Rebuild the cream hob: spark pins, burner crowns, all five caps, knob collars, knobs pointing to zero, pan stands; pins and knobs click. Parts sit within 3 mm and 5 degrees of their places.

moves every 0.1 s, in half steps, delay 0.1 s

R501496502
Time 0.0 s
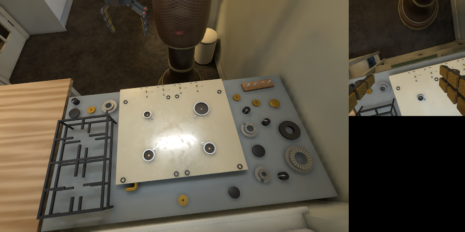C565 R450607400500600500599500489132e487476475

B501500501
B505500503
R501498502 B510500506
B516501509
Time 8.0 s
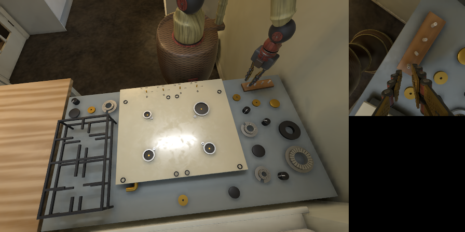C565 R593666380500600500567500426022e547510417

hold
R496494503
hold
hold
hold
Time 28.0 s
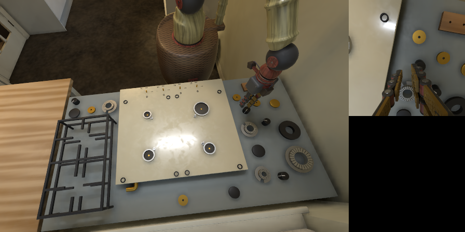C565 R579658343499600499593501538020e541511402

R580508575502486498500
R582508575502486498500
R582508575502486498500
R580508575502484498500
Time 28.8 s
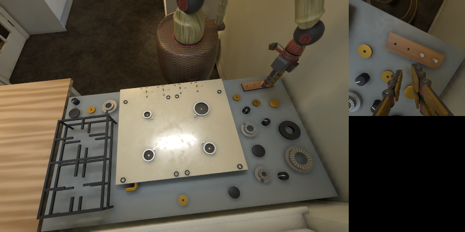C565 R613662373499600499583501556020e557514413

R556512551502496498500
R537510536502498498500
R519504517
R505498505
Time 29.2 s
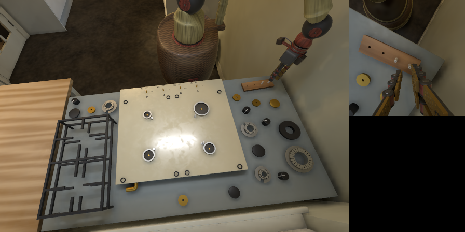C565 R625665384499600499580501559020e565516416

hold
hold
R496508503
R496520503
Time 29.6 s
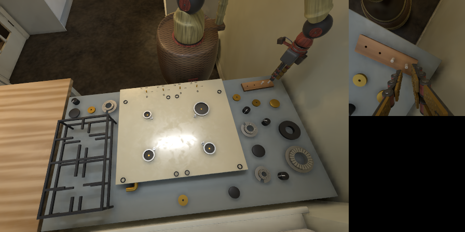C565 R626665384500600500580500559020e565517416

R496530501
R498530500500500500480
R496526501
R496520503
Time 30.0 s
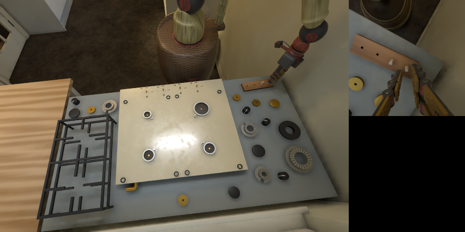C565 R626670384500600500580500559020e568520415

R498508500
hold
hold
hold
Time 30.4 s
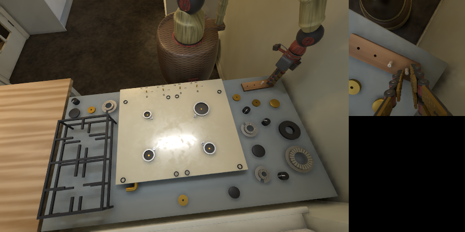C565 R625674384500600500580500559012e570521414

hold
hold
R498482502
R496466501
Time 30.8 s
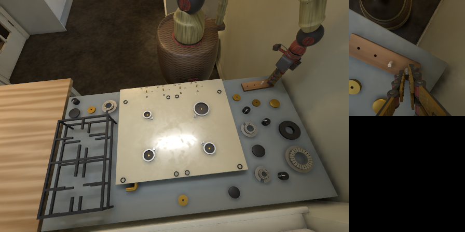C565 R625674384500600500580500559007e570521414

R485444497
R466434492500502500500
R436440481500508500500e443466508
R410460471500512500500e440472503
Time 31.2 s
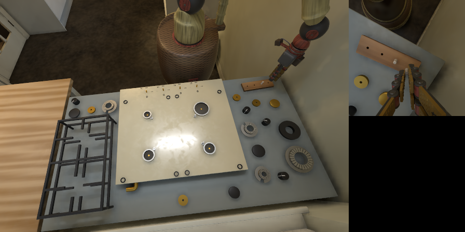C565 R623665383500600500581500559006e563516416

R394478466500516502500e442480496
R392486462500520502500e448482493
R390492463500522502500e450486493
R390494465498522502500e450486495
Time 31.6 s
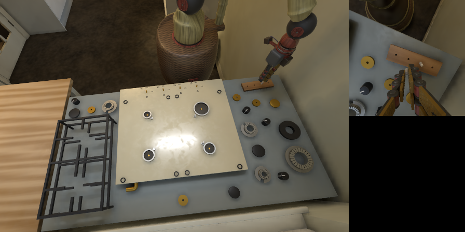C565 R603659377501600500587499550006e549510416

R388494465498522502500e450488495
R390492465498522502500e452490494
R390492463498522502500e455492496
R390492463498522502500e457494496
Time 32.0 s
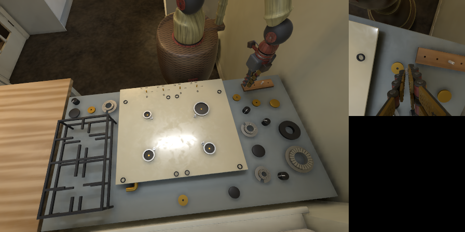C565 R581658369501600500593499536006e537507416

R388492463498520502500
R390492463498522502500
R388494465501522504500
R390494463501522504500
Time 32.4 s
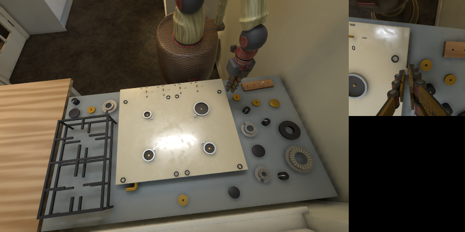C565 R562657362502600500597498524006e528505416

R390494463499522504500
R388496463498522502500
R388496463498522502500
R388498463498522502500
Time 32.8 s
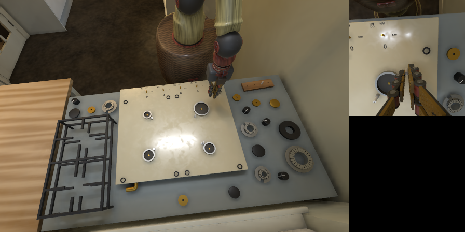C565 R537656353501600500600499506006e520504414

R387498461499522504500
R387498461501522504500
R389498461500522502500
R390500463498522502500
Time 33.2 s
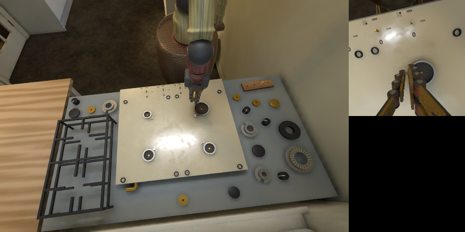C565 R517656347501600500600499493006e513505410

R388500463498522502500
R388500463499520504500
R388500463501520504500
R390502463500520502500
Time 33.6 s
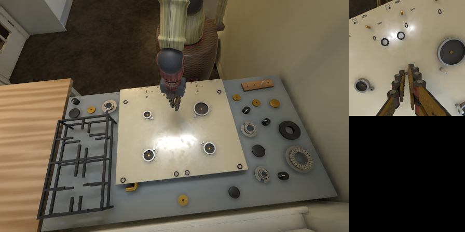C565 R492657338501600500597499476006e504507404

R394502464500516502500
R403504466498510502500
R429512476
R457518485
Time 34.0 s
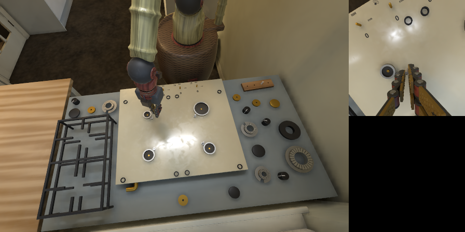C565 R471657330501600500594499465006e495511397

R483514495
hold
hold
hold
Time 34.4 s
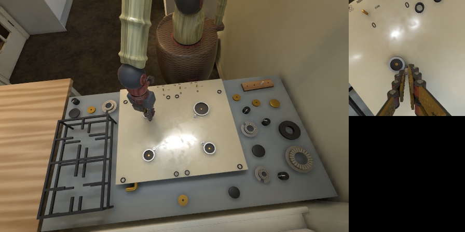C565 R465660328500600500594499465006e492514394

hold
hold
hold
R504496501
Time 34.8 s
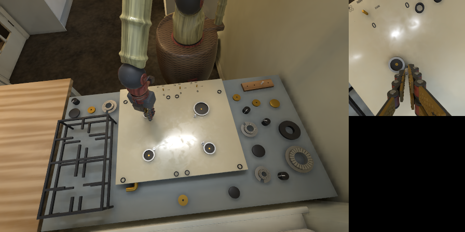C565 R465660328500600500594500465006e492514394

hold
hold
hold
R500502502
R502508502
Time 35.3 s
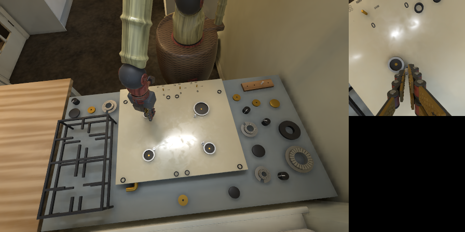C565 R465660328500600500594500465006e492514394

R502508502
R502504502
R502504502
R500506502
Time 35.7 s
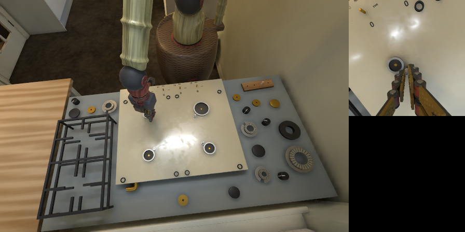C565 R465662328500600500594500465006e491515392

R500506502
R501508504
R503512504
R502514502
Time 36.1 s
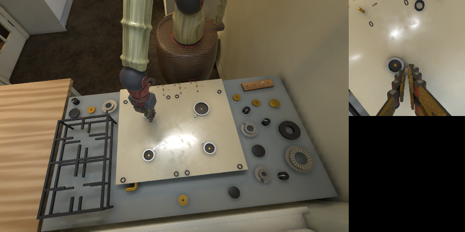C565 R465663328500600500594499465006e491515392

R500512502
R500508502
hold
hold
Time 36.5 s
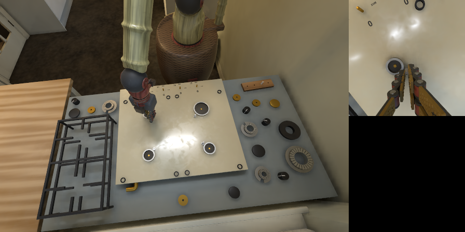C565 R465664328500600500594500465006e491516391

R501504504
R500500502
R500498502
R500496502
R500494502
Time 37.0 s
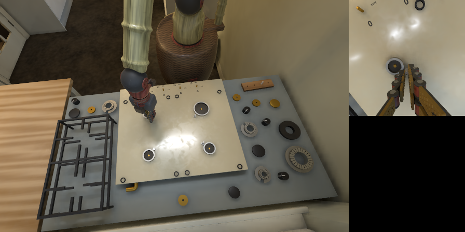C565 R465664328500600500594500465006e491516391

hold
hold
R500494502500500500514
hold
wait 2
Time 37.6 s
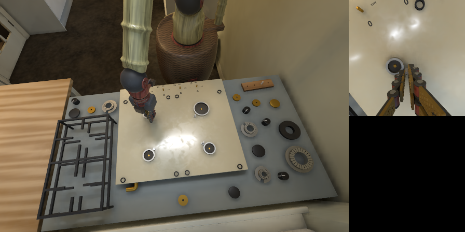C565 R465664328501600500594499465007e491516391

R503498504
hold
hold
hold
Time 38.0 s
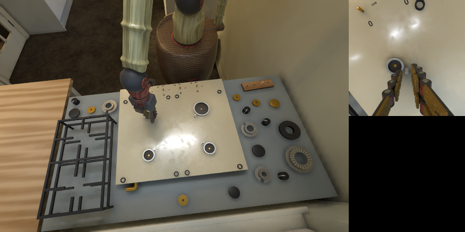C565 R465664328501600500594499465020e491516391

hold
hold
R503496504
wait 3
R500480502
R505462503
R520442509
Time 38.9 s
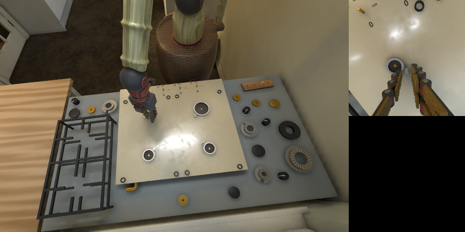C565 R465663328501600500594499465020e491515392

R542438519
R570456528
R594484536500498500500
R607502540
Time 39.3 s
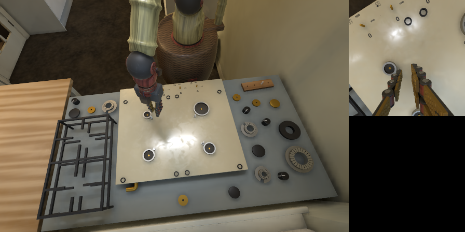C565 R475653332500600499594500465020e497509400

R608504538500496500500
R607506540
R607506542502496498500
R607506542502496498500
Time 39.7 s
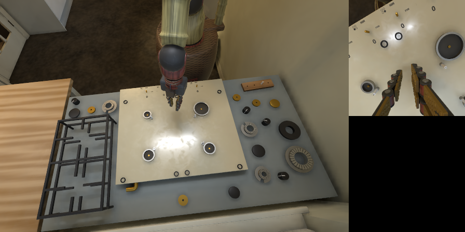C565 R495654339499600499594501467020e507506407

R607506540
R607506540500496498500
R607506540
R605506540499496496500
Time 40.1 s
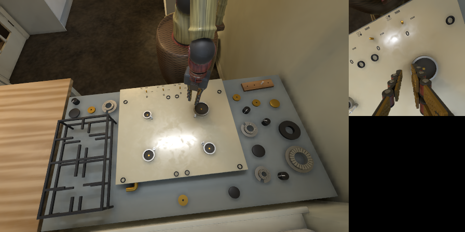C565 R519656348498600500595501470020e514504411

R605508540
R605506540501496496500
R607506540
R607506540502496498500
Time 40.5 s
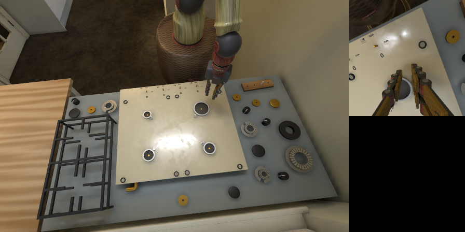C565 R541657356499600499596501472020e521504415

R607508540
R606506538
R604506538501496496500
R605506540
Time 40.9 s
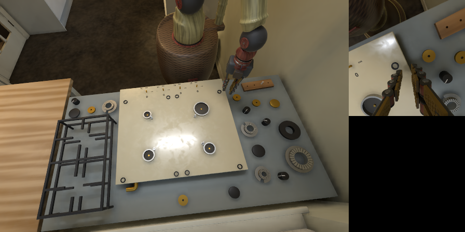C565 R563659364498600500596502474020e530505415

R605506540499496496500
R605506540
R607506540501496496500
R607508540
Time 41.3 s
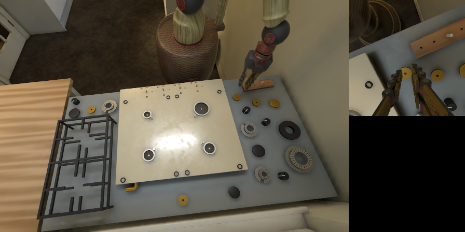C565 R584661372499600499597501476020e540507416

R604508538502498498500
R600510537502498498500
R593512534
R572512528
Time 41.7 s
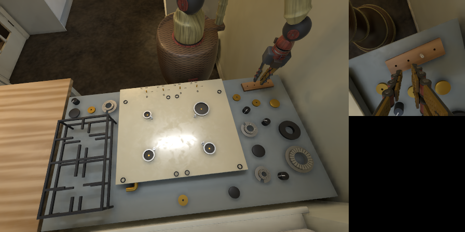C565 R605663379499600500598501478020e552511416

R550510520
R524504510
hold
hold
